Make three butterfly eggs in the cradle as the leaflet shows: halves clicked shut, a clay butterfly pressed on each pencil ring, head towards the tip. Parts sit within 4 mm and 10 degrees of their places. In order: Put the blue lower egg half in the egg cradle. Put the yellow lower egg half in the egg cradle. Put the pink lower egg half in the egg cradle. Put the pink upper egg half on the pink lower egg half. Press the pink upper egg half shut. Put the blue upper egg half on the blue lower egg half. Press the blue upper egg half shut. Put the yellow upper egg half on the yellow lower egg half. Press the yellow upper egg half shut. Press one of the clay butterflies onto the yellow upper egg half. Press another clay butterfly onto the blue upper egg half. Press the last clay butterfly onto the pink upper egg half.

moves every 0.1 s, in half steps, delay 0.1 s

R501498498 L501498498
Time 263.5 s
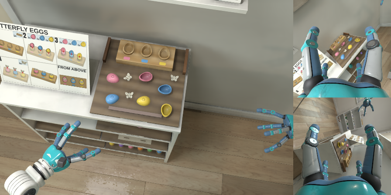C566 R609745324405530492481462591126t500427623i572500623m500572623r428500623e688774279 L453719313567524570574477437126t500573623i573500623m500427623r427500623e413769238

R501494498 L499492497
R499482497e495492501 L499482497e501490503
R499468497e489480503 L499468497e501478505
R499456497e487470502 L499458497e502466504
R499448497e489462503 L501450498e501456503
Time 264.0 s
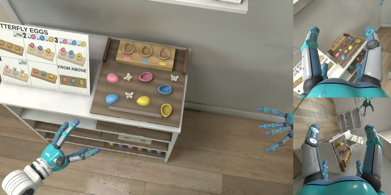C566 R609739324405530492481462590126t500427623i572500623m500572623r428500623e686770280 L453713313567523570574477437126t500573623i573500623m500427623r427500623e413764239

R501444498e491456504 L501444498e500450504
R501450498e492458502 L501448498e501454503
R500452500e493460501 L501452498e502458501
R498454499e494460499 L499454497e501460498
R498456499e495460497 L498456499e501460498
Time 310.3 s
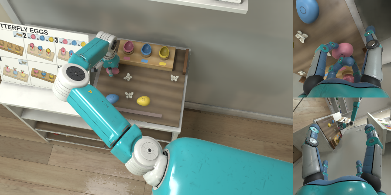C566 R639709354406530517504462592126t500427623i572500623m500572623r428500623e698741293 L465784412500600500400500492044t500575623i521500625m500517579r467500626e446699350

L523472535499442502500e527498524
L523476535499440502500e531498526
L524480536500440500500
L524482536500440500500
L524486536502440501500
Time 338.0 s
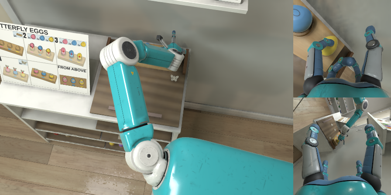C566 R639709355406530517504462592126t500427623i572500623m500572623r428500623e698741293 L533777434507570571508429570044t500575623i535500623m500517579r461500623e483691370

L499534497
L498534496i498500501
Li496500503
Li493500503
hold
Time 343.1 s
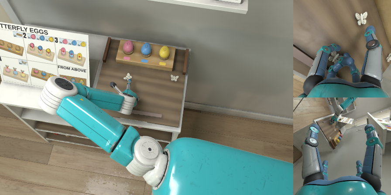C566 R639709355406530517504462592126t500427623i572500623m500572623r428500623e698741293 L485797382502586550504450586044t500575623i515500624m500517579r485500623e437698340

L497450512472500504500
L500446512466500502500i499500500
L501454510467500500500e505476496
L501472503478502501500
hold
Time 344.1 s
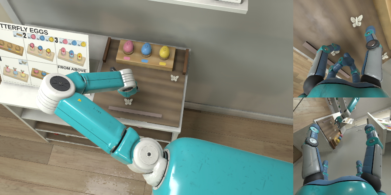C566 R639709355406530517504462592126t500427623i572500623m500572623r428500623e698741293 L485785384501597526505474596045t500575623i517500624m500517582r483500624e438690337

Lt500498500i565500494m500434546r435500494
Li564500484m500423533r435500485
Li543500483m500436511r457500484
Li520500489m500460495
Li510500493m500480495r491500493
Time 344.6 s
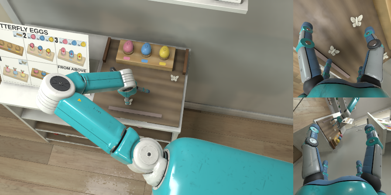C566 R639709355406530517504462592126t500427623i572500623m500572623r428500623e698741293 L485785384501597526505474596122t500573623i589500614m500437626r411500615e438690337

Li507500495r493500494
Lt500498501i505500496m500499499
L506494501498494499500t500486501m500510500
L516490505498486499500t500485500i501500499m500511499
L522488509497482501500m500510499
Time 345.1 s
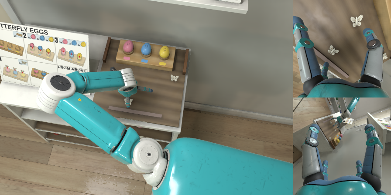C566 R639709354406530517504462592126t500427623i572500623m500572623r428500623e698741293 L486785385501597525500475597111t500561624i595500610m500437624r404500609e439690339

L524488510497480501500t500494499m500510499
L529490511496478500500t500496500m500512500
L536494513496474500500t500496500m500512500
L540494515496470500500t500495500m500512499
L540496515494468499500t500493500m500512496
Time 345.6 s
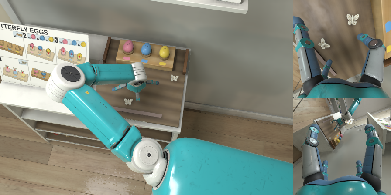C566 R639709355406530517505462592126t500427623i572500623m500572623r428500623e698741293 L495783389496598521478479595087t500553623i595500610m500453623r404500609e446689348

L539496517494468499500t500492500m500512492
L540498515494468499500t500492500m500514489
L541500514495468497500t500492498m500512492
L540500515495468497500t500492495m500504496
L540500515495468497500t500490492m500503499
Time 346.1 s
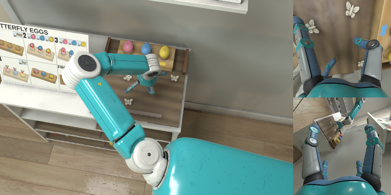C566 R639709355406530517505462592126t500427623i572500623m500572623r428500623e698741293 L506783393493599514450484585056t500540621i595500610m500471612r404500609e457691358

L540500515495468497500t500488490m500503499
L540502515495468497500t500490495m500502499
L540502515495468497500t500499501i499500500m500506498r502500502
L538504514496468495500t500505502i501500499m500501500r499500500e540506523
L540504515496470495500t500500497
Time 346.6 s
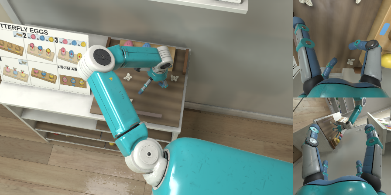C566 R639709355406530517505462592126t500427623i572500623m500572623r428500623e698741293 L516784398493600507426490566043t500531615i593500611m500475610r404500609e467693365

L540504515498470496500t500497496
L540504515498468496500t500495497
L538506514496468495500t500501500
L536510513496470495500t500501500i503500497
L538512514499470494500t500498500
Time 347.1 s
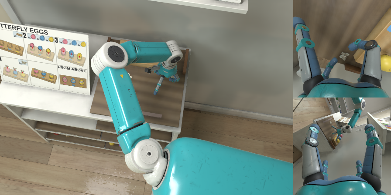C566 R639709355406530517505462592126t500427623i572500623m500572623r428500623e698741293 L527787403496600502410495543042t500530612i594500610m500474611r405500610e477697369

L538512514499470494500
L530514512498474496500
L522516509499480497500i502500498
L520518505500484496500
L517518506500486496500
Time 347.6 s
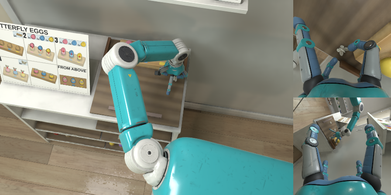C566 R639709355406530517504462592126t500427623i572500623m500572623r428500623e698741293 L534791406499600500403499523039t500527611i594500610m500474611r405500610e483701371

L512512503501490498500
L504504500500496500500
hold
hold
L501516498
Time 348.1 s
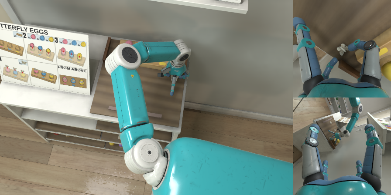C566 R639709355406530517504462592126t500427623i572500623m500572623r428500623e698741293 L537793407500600500402500517039t500527611i594500611m500474611r405500610e485704372

L501534498e514518504
L501536498500498500500
L501524498
L499514497
hold
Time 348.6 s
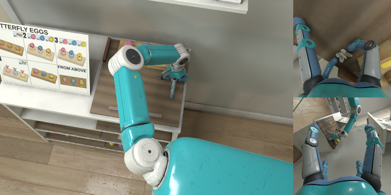C566 R639709354406530517504462592126t500427623i572500623m500572623r428500623e698741293 L537801407500600500401500517039t500526611i594500611m500474611r405500610e487708373

hold
hold
Lt500492501m500508501
Lt500489501m500511501
Lt500489501m500511501
Lt500499500m500501500
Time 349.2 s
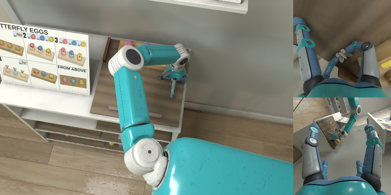C566 R639709354406530517504462592126t500427623i572500623m500572623r428500623e698741293 L537800407500600500401500517023t500518611i594500611m500481611r405500610e487708373

Lt500502499i501500499m500502498r501500500
Lt500501497i498500501m500504496r503500503
L497500498t500499499i496500503m500506498r505500504
L497494498i496500503m500505499r506500505
L498488499i496500503m500504499
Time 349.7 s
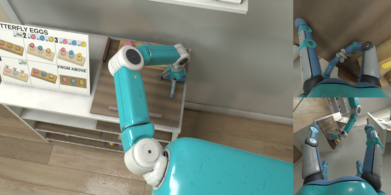C566 R639709354406530517504462592126t500427623i572500623m500572623r428500623e698741293 L537801407500600500401500517023t500519610i591500613m500483610r406500611e487708373

L498482499t500496499i497500502
L499472497i499500501m500504498r504500503
L499464497r503500502
L500468500
L500482500
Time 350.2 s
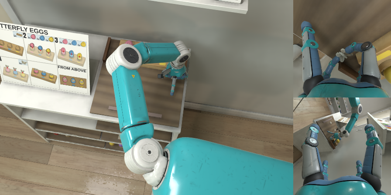C566 R639709355406530517504462592126t500427623i572500623m500572623r428500623e698741293 L537794407500600500401500517022t500519611i586500617m500483611r413500616e485704372

Lm500505498r502500501
hold
Lr503500502
L498482503r503500502
L494456510
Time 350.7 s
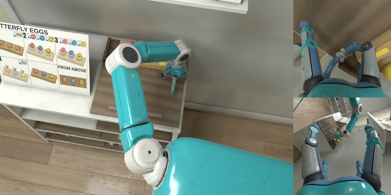C566 R639709355406530517504462592126t500427623i572500623m500572623r428500623e698741293 L537793407500600500401500516022t500519611i587500616m500483611r416500618e485703372

L488436530
L478428557500502500500e498476496
L468434581e512484500
L463450597
L465476591
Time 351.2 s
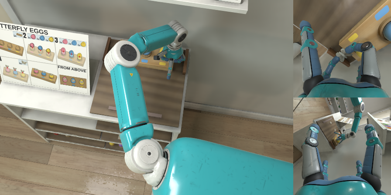C566 R639709355406530517505462592126t500427623i572500623m500572623r428500623e698741293 L530776424500600500401500517022t500519611i587500616m500483611r418500619e486700372

L472500572
L481508545
L490504520
hold
hold
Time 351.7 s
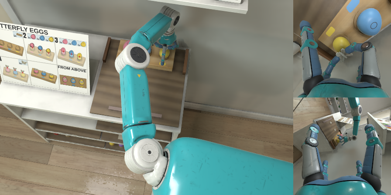C566 R639709355406530517505462592126t500427623i572500623m500572623r428500623e698741293 L526777435500600500402500517022t500519611i587500616m500483611r418500619e493706374

hold
L501504498
L499512497
L499514497
L498510499
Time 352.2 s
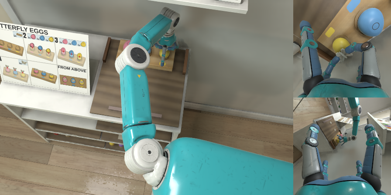C566 R639709355406530517504462592126t500427623i572500623m500572623r428500623e698741293 L525780435500600500402500517022t500519611i587500616m500483611r418500619e493707374

L500508500
L501506498
L499504497
L499502497
L499494497
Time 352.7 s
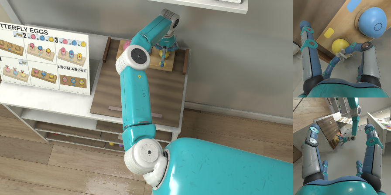C566 R639709354406530517504462592126t500427623i572500623m500572623r428500623e698741293 L525781435500600500402500517022t500518610i587500616m500483611r418500619e493708374

L501488498
L500488500
hold
L499496497
hold
hold
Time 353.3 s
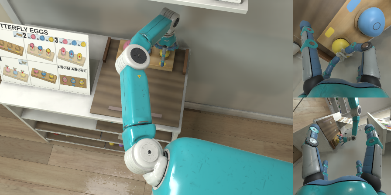C566 R639709355406530517504462592126t500427623i572500623m500572623r428500623e698741293 L526780435500600500402500517022t500519611i587500616m500483611r418500619e493707374

L499500497
L499502497
hold
hold
L500498500
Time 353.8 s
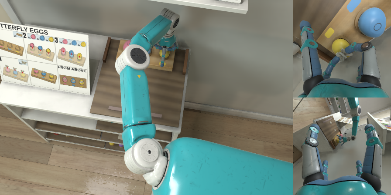C566 R639709355406530517504462592126t500427623i572500623m500572623r428500623e698741293 L526780435500600500402500517022t500519611i587500616m500483611r418500619e493708374

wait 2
Lt500498499m500504498
Lt500499499m500501499
Lt500501500m500499500
Lt500502500m500498500
Lt500503500m500497500
Lt500505500m500496500
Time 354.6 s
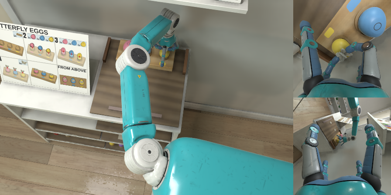C566 R639709355406530517504462592126t500427623i572500623m500572623r428500623e698741293 L526780435500600500402500517027t500521611i587500616m500481611r418500619e493708374

Lt500506500i504500497m500493500r493500495
Li507500495r491500494
Li507500494r491500493
Li506500495r492500494
Li505500495
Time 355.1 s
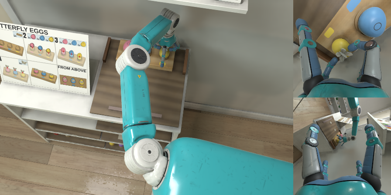C566 R639709355406530517504462592126t500427623i572500623m500572623r428500623e698741293 L526780435500600500402500517039t500527611i592500612m500474611r409500613e493708374

Li503500497
Li503500497r497500497
Lr498500498
Li503500497r498500498
L498494496500498500500i503500497r497500497
L487478490500492500500
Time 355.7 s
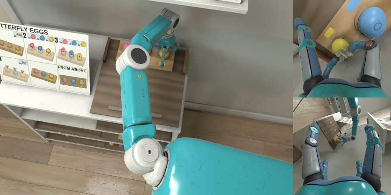C566 R639709355406530517504462592126t500427623i572500623m500572623r428500623e698741293 L526780435500600500401500517039t500527611i592500612m500474611r406500611e493708374

L475462484500482500500
L456462473500468500500r498500498e441456485
L440472460500454500500e428452479
L427484455500446500500
L422496451499444502500r498500498
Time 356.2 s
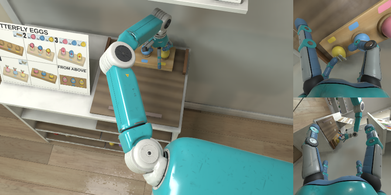C566 R639709355406530517504462592126t500427623i572500623m500572623r428500623e698741293 L513774427500600500401501483039t500527611i592500612m500474611r407500611e476697369

L422504451499442502500
L425512451500442500500
L423524450500442500500r498500498e438488464
L425534451500442500500
L430548457499448502500r498500498
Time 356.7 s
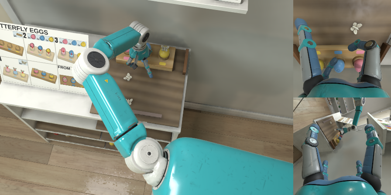C566 R639709355406530517504462592126t500427623i572500623m500572623r428500623e698741293 L492779414500600501424501435039t500527611i592500612m500474611r408500612e458693359

L442558464497458501500r498500498
L464560475498472499500r498500498
L481552486500484500500r498500498
L493530493
Lr496500497
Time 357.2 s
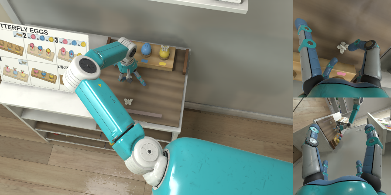C566 R639709355406530517504462592126t500427623i572500623m500572623r428500623e698741293 L483793408500600500441500419039t500527611i592500612m500474611r410500614e454698357

L500498500
hold
L501500498r497500497
L502516497500496500500r497500497
L503534495500494500500r497500497e511512509
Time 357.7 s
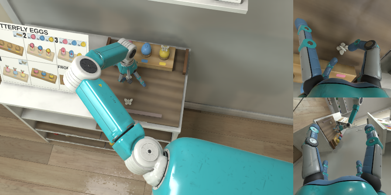C566 R639709355406530517504462592126t500427623i572500623m500572623r428500623e698741293 L483794408500600500441500419039t500527611i592500612m500474611r407500611e454699357

L503536495
L501524498
L498512499
Lr498500498
Lm500499501r498500498
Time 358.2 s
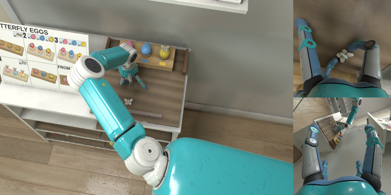C566 R639709354406530517504462592126t500427623i572500623m500572623r428500623e698741293 L484801408500600500443500418039t500527611i592500612m500474610r406500611e456702359

L498502496500500500500
Lt500500501i504500496m500498501r497500497
Li505500496
Lt500496501i505500495m500503501
Lt500488501i504500497m500511501
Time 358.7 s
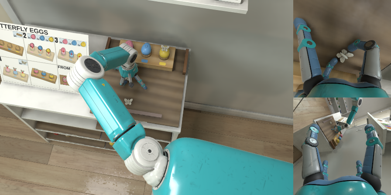C566 R639709354406530517504462592126t500427623i572500623m500572623r428500623e698741293 L484801408500600501443501418038t500526611i594500611m500474611r406500611e456702359

Lr498500498
Lt500491500m500510500
Lt500503499m500501499
Lt500501497i496500503m500504496r501500501
Li495500504r503500502
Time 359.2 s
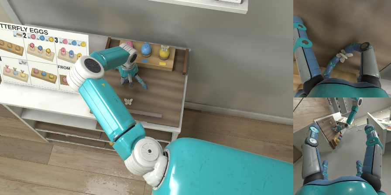C566 R639709355406530517504462592126t500427623i572500623m500572623r428500623e698741293 L484801408500600501443501418024t500519610i595500609m500481611r406500611e456702359

L498496496t500496499i495500504m500506498r505500504
L498490496i495500504m500505499
L498484499i495500504r505500504
L498478499t500497499i495500504r505500504
L500468500t500499499i495500503m500503499r503500502
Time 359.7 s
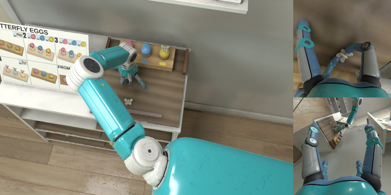C566 R639709355406530517504462592126t500427623i572500623m500572623r428500623e698741293 L484798408500600500443500418023t500518611i588500615m500482611r411500615e455701359

L501464498i498500501r501500500
L499476497r498500499
L498490499
L500496500
hold
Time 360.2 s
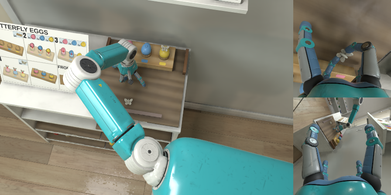C566 R639709355406530517504462592126t500427623i572500623m500572623r428500623e698741293 L484794408500600500443500418024t500519611i586500616m500482611r413500616e454698357

hold
hold
L502474504500504500500
L506448509500510500500
L515434521500524500500
L522434533500538500500e518480509
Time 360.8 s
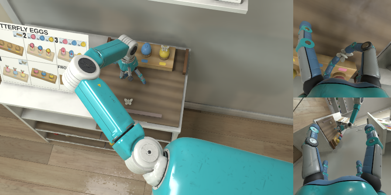C566 R639709354406530517504462592126t500427623i572500623m500572623r428500623e698741293 L485785410500600500436500423024t500519611i586500616m500482611r412500616e454695357

L529442544500550500500e531486519
L535454550500556500500e539494524
L537464551501556498500
L537472551501556498500
L535482550500558500500t500497499m500504498
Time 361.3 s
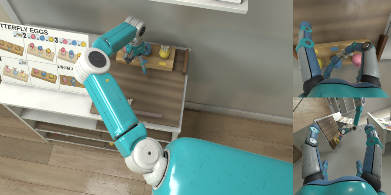C566 R639709355406530517505462592126t500427623i572500623m500572623r428500623e698741293 L494774423501600500407501463024t500519611i586500616m500482611r412500616e464695363

L537488551500558500500t500498499r497500498
L535496550501556498500t500497499
L533502546501554498500i499500501m500505498r498500499
L526514537501544498500i497500502m500505497
L519522526503532499500t500496498i496500503m500506497r502500501
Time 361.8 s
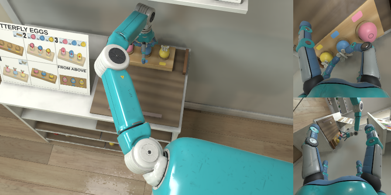C566 R639709355406530517505462592126t500427623i572500623m500572623r428500623e698741293 L503773436501600499400501508023t500518611i586500616m500482611r410500614e476702370

L509516512502516501500t500497498m500505497
Lt500498499i499500500m500503498r499500499
L501498498i502500498
Lr495500496
hold
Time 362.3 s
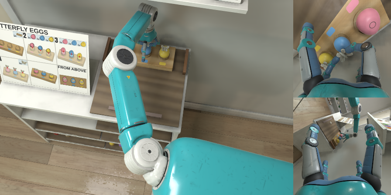C566 R639709355406530517504462592126t500427623i572500623m500572623r428500623e698741293 L505776438500600500402500518023t500518611i584500617m500482611r415500617e482706372

L498506496500504500500
L496516495500506500500
L498516496
L498512499
L500508500
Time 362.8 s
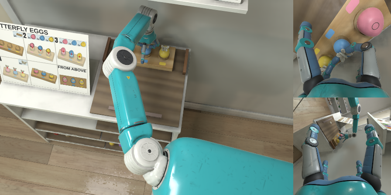C566 R639709355406530517504462592126t500427623i572500623m500572623r428500623e698741293 L504780438500600500402500521023t500518611i585500616m500482611r414500617e482708372

L499506497e503498499
L499502497
hold
L498494499
L499486497t500497499m500504499
